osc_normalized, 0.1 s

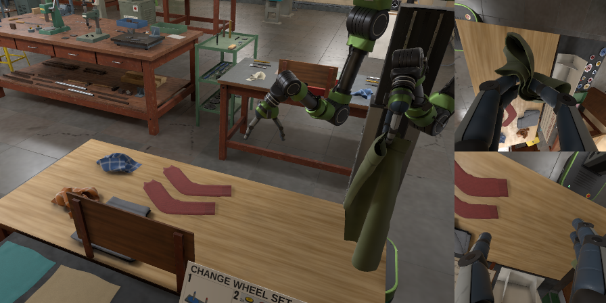R 426 -506 1142, 0 0 -100, -46 89 0, 126, tips 0 -75 146, 12 74 146, -12 74 147. L 616 -86 1328, 24 0 -97, 97 0 24, 0, tips 0 3 144, 12 -12 147, -12 -10 148. Base. Camera 1629 -214 1832, -80 -30 -53, -37 93 3

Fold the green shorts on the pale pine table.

[0.000, 0.000, 0.000, 0.000, 0.000, 0.000, -1.00, 0.000, 0.000, 0.000, 0.000, 0.000, 0.000, 0.000, 0.000, 0.000, 0.000, 0.000, 0.000, 0.000, 0.000, 0.000, 1.00, 0.000, 0.000, 0.000, 0.000, 0.000, 0.000, 0.000, 0.000, 0.000, 0.000, 0.000, 0.000]
